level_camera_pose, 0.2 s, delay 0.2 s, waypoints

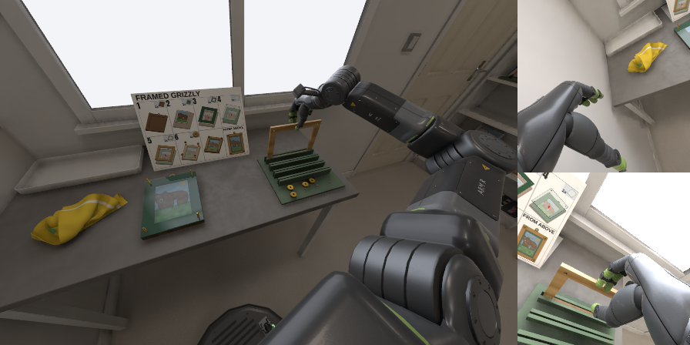R 156 319 585, -10 99 13, -26 -15 96, 26, tips 15 26 125, 24 67 126, 6 67 126, -10 40 66, -21 39 59. L -480 190 -115, 0 100 0, 59 0 -81, 96, tips 15 12 123, 21 -106 124, 4 -106 125, -13 -107 122, -28 -104 102. Base. Head -36 41. Camera 539, 4 71 71, 100 -6 0
R539580396490599513474485596026t500500500i500500500m500500500r500500500l500500500 L380548221500600500559500419096t500500500i500500500m500500500r500500500l500500500 B500500500 E500500

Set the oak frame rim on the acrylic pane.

R545581409493598520465479591026 B500501500 E501500
